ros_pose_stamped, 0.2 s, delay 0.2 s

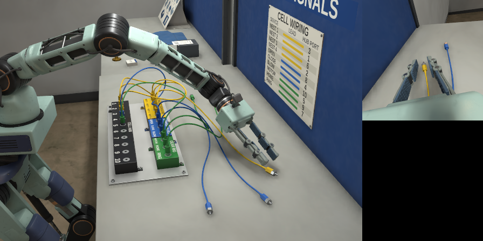R 782 -190 55, 50 -70 -51, -81 -58 0, 32. Base. Camera 518 -1192 687, 2 89 -45, 100 -4 -3
pose: {position: {x: 0.7823, y: -0.1898, z: 0.0555}, orientation: {x: 0.773, y: -0.395, z: 0.442, w: 0.228}}
gripper: {position: 0.0317}
base: {forward: 0.0000, left: 0.0000, turn_left: 0.000}

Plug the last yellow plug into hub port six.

pose: {position: {x: 0.7852, y: -0.1914, z: 0.0189}, orientation: {x: 0.774, y: -0.392, z: 0.443, w: 0.227}}
gripper: {position: 0.0266}
base: {forward: 0.0001, left: 0.0000, turn_left: 0.000}
